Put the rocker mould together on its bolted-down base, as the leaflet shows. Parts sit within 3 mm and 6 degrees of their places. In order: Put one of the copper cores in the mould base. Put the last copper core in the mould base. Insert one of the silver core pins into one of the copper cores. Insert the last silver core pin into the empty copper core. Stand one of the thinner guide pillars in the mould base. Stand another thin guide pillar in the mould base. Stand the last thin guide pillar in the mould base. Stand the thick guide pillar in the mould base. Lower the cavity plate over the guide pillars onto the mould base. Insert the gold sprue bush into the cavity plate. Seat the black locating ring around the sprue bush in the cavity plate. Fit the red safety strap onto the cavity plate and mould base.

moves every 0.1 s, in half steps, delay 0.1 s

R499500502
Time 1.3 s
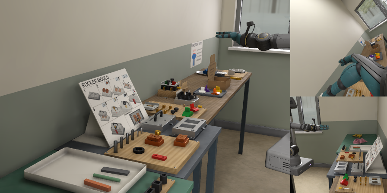C514 R584528664401503513513495599081t513490603i518589604m503590605e691531586

R499500502 B500505500
B501517500
B503532500
B504546500
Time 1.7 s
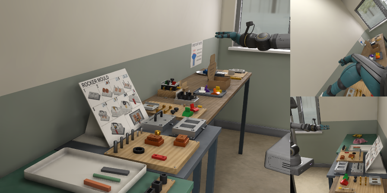C514 R582527661401502513513495599081t513490603i518589604m503590605e689531584

B505555501
B505559501
B505555500
B504546500
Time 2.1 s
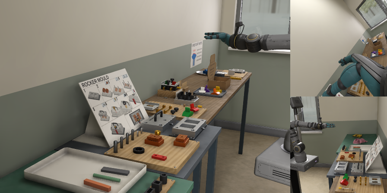C514 R566528644401503513513495599081t513490603i518589604m503590605e675531569

B502532500
B501516500
hold
hold
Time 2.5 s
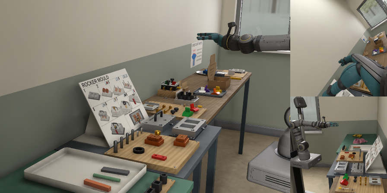C514 R558528635401503513513495599081t513490603i518589604m503590605e665531558

hold
hold
hold
hold
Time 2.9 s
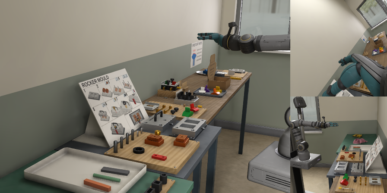C514 R558528636401503513513495599081t513490603i518589604m503590605e665531558

hold
Rm500497500
Ri498500500m500480498
Ri496500500m501457483
Ri495500500m502452463
Rm501468462
Rm501487475
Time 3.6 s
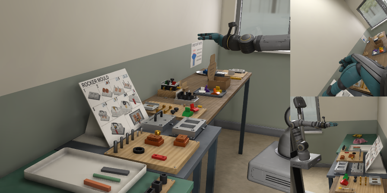C514 R558528636401503513513495599067t513490603i515589604m504550591e665531558

hold
Rm500499495
hold
R500490503m500500497
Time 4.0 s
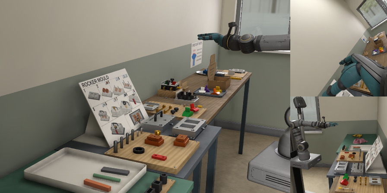C514 R558528636401503513513495599060t513490603i513587604m505537565e665531558

R500480503
R499472502
R499472502
R499480502
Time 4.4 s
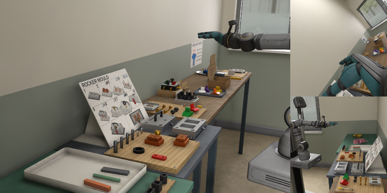C514 R558525636401503513513495599060t513490603i513587604m505537562e664530557

hold
hold
hold
hold
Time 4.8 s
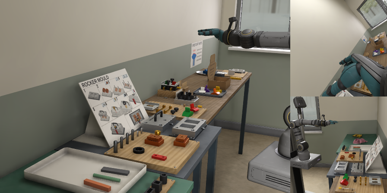C514 R558523636401503513513495599060t513490603i513587604m505537562e662530555

hold
hold
R499500504
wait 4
R490506499501496496500
R464526490503486484500
R422562471507470464500
R379604445514450444500
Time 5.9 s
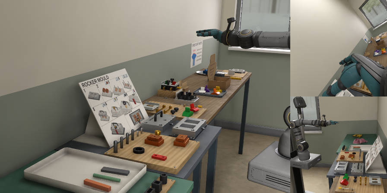C514 R555525635401507509509494599060t513490603i513587604m505537562e661530556

R349646412521428426500e423484563
R341680378527408418500e402490572
R353702349532390419500
R381706331534380426500
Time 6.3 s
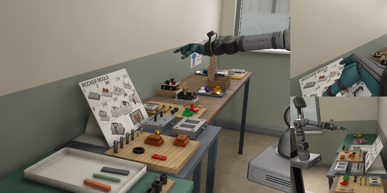C514 R532550619415546475466487593060t513490603i513587604m505537562e651528565

R418694331530382439500
R452668346524392453500
R478630377517412467500
R493584418510440479500
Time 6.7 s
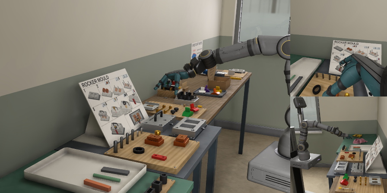C514 R520581592463575446415496552060t513490603i513587604m505537562e632530574

R499544455505466491500
hold
hold
hold
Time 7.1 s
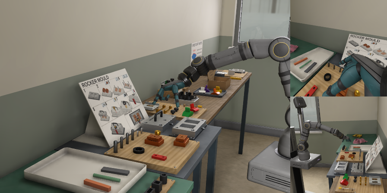C514 R520590584479579442406500533060t513490603i513587604m505537562e626532577

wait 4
R502498501
hold
hold
R509510511t500505501i500494501
R522524521t500511501i500489501
R537544537498502499500t500512501i500488501
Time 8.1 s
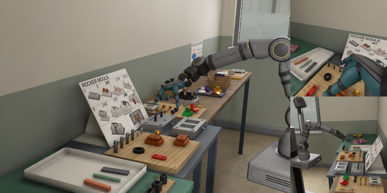C514 R521590584479579442406500533056t513492604i513584606m505537562e626532577

R549558547t500513500i500492499
R560574556498504499500t500511500i500493499e504500508
R566582561t500505500i500499500
R569588564500504500500t501516499i501486499m500500498
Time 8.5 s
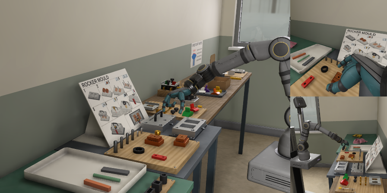C514 R529600592479579442406500535035t513507604i513572605m505537562e627532579

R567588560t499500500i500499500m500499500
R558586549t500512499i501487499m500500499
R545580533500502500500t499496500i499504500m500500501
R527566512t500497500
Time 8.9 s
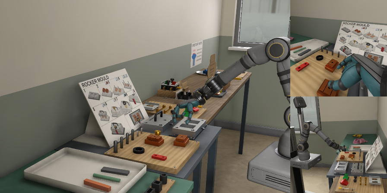C514 R539614600478578442407500536023t513515604i513564605m505536562e626533582

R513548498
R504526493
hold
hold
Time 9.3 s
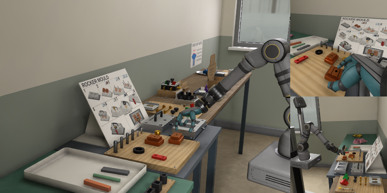C514 R542622601477578442407500537030t513510604i512569605m505537562e624535585

hold
hold
R492490519
R484484534
R475484545
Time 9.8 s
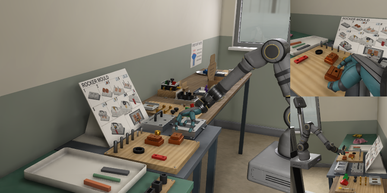C514 R541622602478579442407500537030t513510604i512569605m505537562e623535585

R474492541
R476506522
R483518501
hold
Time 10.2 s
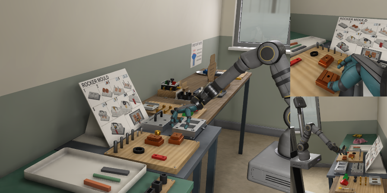C514 R537621607478579442407500536030t513510604i512569605m505537562e621537588

R495510493
hold
hold
hold
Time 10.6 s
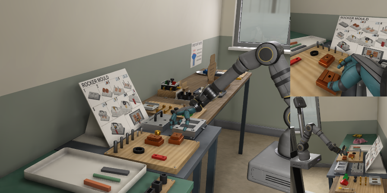C514 R536623606478579442407500536030t513510604i512569605m505537562e619538588

R500510494503500500500
R496520489
R493524484
R493524484
R494522485
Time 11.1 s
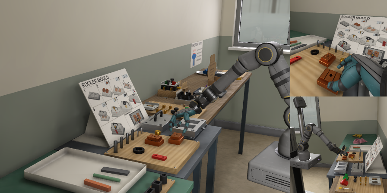C514 R535625604478579443407500536030t513510604i512569605m505537562e618538588

R496520486
hold
hold
hold
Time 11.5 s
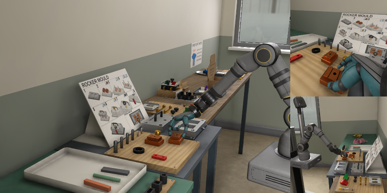C514 R534628602478579443407500536030t513510604i512569605m505537562e617539589

hold
Rt500506500i500495500
hold
Ri500495500
Rt500504500i500495500
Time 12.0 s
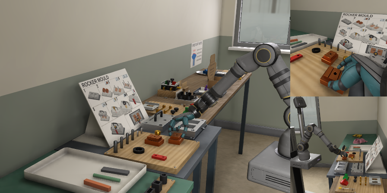C514 R534628602478579443407500536025t513513605i512566605m505537562e617539589

Rt500504500i500495500
Rt500499500i500495500
Rt500501500i500498500
Rt501513497i502487497m500500499
Rt502525493i503477492m500500497
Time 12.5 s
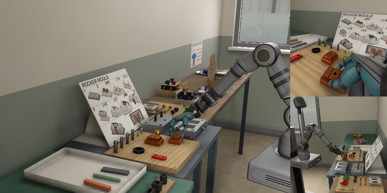C514 R534628602478579443407500537020t513516605i513561605m505537562e617539589

Rt503532489i505469488
Rm500500497
R502496501t503532488m500500497
R502494501i505470488
R502492501m500500497
R502482504500504500500
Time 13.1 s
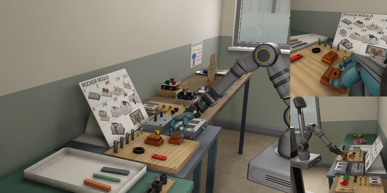C514 R534628602478579443407500536018t512518604i512560605m505537557e617539589

R504466508502510501500
R509456518503520503500t506531489i502469487m500500498
R515452526503530500500
R521454537503538497500t510531489m500500498
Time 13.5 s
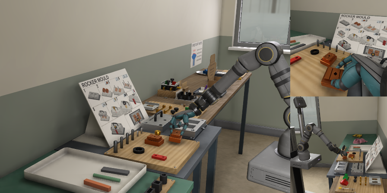C514 R535625603475580445409499541017t508519604i516560605m505537555e620537587

R525458545502544494500
R528466550500548494500
R529474553500550494500m500501499
R529480553497550495500
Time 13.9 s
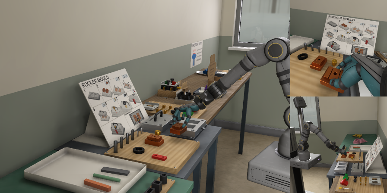C514 R538619609465581453420501561018t512518604i514560605m505537553e626533582

R527484554497550495500
R529488556498550496500
R529490556498550496500
R530492554497550497500
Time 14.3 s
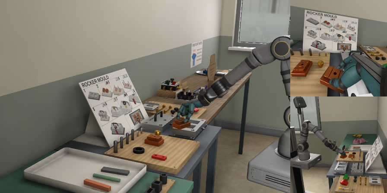C514 R542616618455582463441504580018t513518604i514560605m505538553e630531579

R530494554498550499500
R530496554497550500500
R529496556498550499500
R530496554497550500500
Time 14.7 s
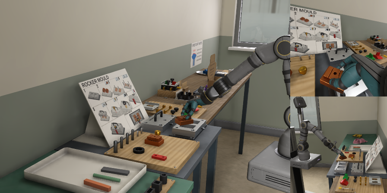C514 R546616628448582476466506594018t513518604i514560605m505538553e632530578

R530498554499550502500
R530498554499548502500
R529498556500548503500
R529498556502550501500
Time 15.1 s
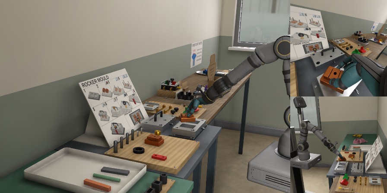C514 R550616637442581491493507600018t513518604i514560605m505538553e632530578

R529498556503550503500t507532488
R529498556505550504500
R527498554503550505500
R527504552505546504500
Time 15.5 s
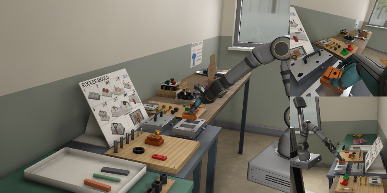C514 R555616647441580508521506598018t515518604i514560605m505538553e629531579

R525512550502542501500
R520522541501530498500
R512530526500518500500t503531488
R508528512
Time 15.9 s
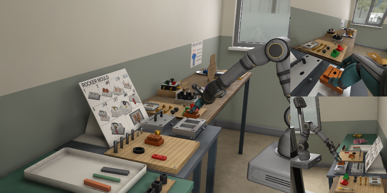C514 R559618656444579523544505590018t516518605i513560605m505538553e625533582

hold
hold
hold
R501496498
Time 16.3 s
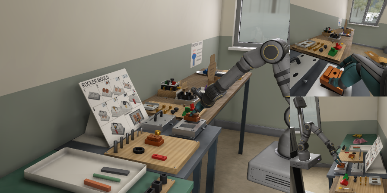C514 R559622657444579525546505588018t515518604i513560605m505538553e622535584

hold
Rt503531488m499496502
hold
Rm500496502
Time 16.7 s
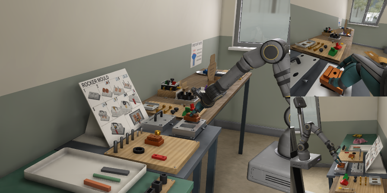C514 R559622657444579525546505588018t515518604i513560605m505537553e622535584

Rm500497503
hold
Rm500498502
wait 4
R503496500504496498500
R503498500508492496500
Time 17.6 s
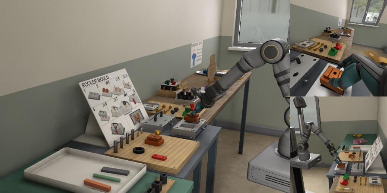C514 R559622657444579525546505588015t515518604i513560605m505531557e622535584

R504500498510490495500
R503502497510488495500
R501502498
R503504500
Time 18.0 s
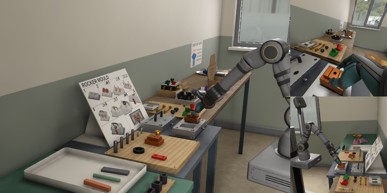C514 R560623657445580526542500591015t515518604i513560605m505531557e622535583

R503508500
R503510500
R503514500
R503514500
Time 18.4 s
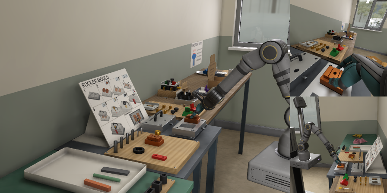C514 R560624657445580526540498592015t515518604i513560605m505531557e621535584

R503516500
R502514501
R502512501
R502508501
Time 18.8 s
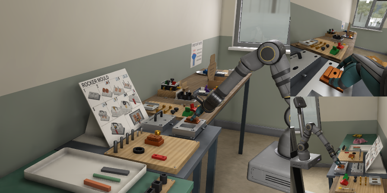C514 R560627657445580526540498592015t515518604i514560605m505531557e619537585

hold
hold
hold
hold
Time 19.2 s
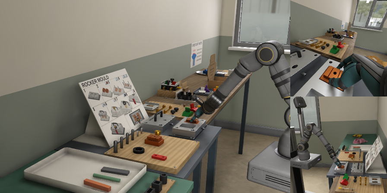C514 R560629657445580526540498592015t515518604i514560605m505531557e618537585

hold
R503498500
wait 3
R501500498t502516496i502483496
Rt499500500i500499500
Rt500499500i500501500
Rt500498500i500501500
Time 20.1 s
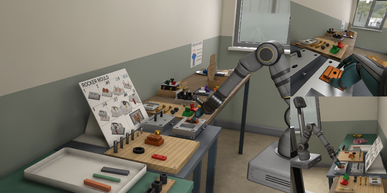C514 R560629657445579526540498592017t515517605i514561606m505531557e618537585

Rt500498500i500501500
Rt500498500i500502500
Rt499492500i499508500m500502502
Rt498494500i499509500m500503503
Ri499505500m500504504
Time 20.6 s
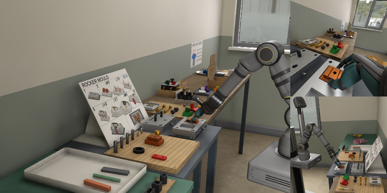C514 R560629657445579526540498592022t515514605i514565606m505531558e618537585

Ri500500499
R507492498t498499500m501503502
R515476492
R516460472503500503500
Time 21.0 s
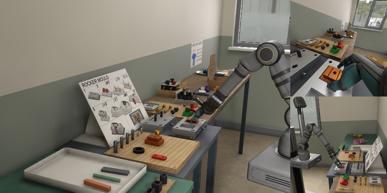C514 R560629656445580526540498592030t514510605i513569605m505535562e619537585

R507446446506500505500t500501500
R485448416506498505500
R459458394507496504500
R436472383507496501500
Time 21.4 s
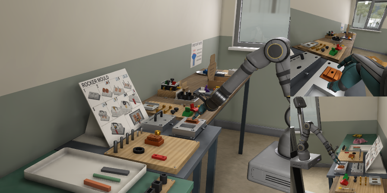C514 R561621649443578528540497592031t513510605i513569605m506537562e625533580

R422484379508496496500
R415490381507496495500
R411496383
R409498384503500497500
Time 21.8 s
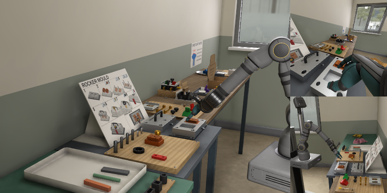C514 R550618630443577530538492592030t513510605i513569605m506537562e624533575

R408500383498502499500
R409502384496506499500
R409502384493510502500
R411506391490512502500
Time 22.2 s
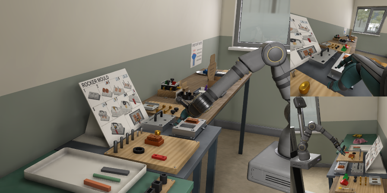C514 R535617611445577531539491592030t513510605i513569605m506537562e614537572

R412512402486514504500
R423520427486512504500
R440526460490508502500
R460526485e465536489
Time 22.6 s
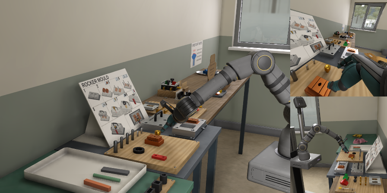C514 R521619594446579530546497589030t513510605i513569605m506537562e603545569

hold
hold
hold
hold
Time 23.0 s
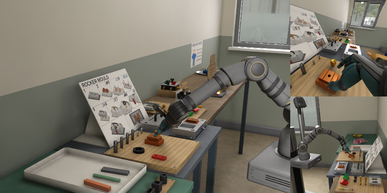C514 R516623592446579529547499588030t513510605i513569605m506537562e598550567

hold
hold
R500498503
hold
hold
R500498503
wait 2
R495508506
R488518511499500502500
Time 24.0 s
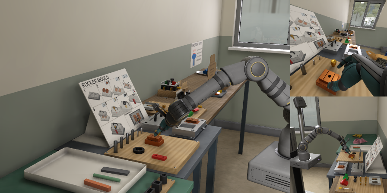C514 R515622592446579529547499588030t513510605i513569605m506537562e598550567

R484524513
R485524511
R487520510
R488518508
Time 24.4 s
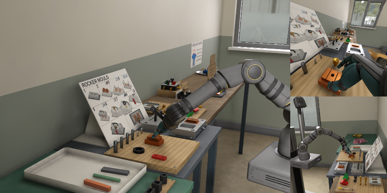C514 R513626594446579529547500588030t513510605i513569605m506537562e596552568

R492512506
hold
hold
R500500503
